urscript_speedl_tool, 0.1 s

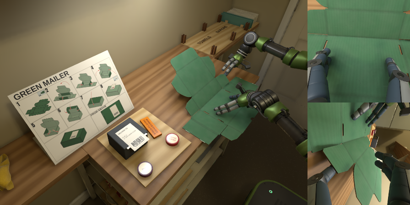R 387 648 928, -68 37 -63, -9 -90 -43, 76, tips 0 -47 145, 12 46 147, -12 46 147. L 361 700 748, -56 69 45, 67 5 74, 126, tips 0 75 145, 12 -74 147, -12 -75 147. Base. Camera 720, 1 68 73, 100 -1 0

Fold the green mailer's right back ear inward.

speedl(in_tool([0.056, 0.133, 0.058, 0.14, -0.19, 0.29]), a=5) # right
rq_move(99) # right
set_thumb([0.000, 0.000, 0.000]) # right
set_index([0.000, 0.000, 0.000]) # right
set_middle([0.000, 0.000, 0.000]) # right
speedl(in_tool([0.000, 0.000, 0.000, 0.00, 0.00, 0.00]), a=5) # left
rq_move(17) # left
set_thumb([0.000, 0.000, 0.000]) # left
set_index([0.000, 0.000, 0.000]) # left
set_middle([0.000, 0.000, 0.000]) # left
set_base([0.000, 0.000, 0.00])
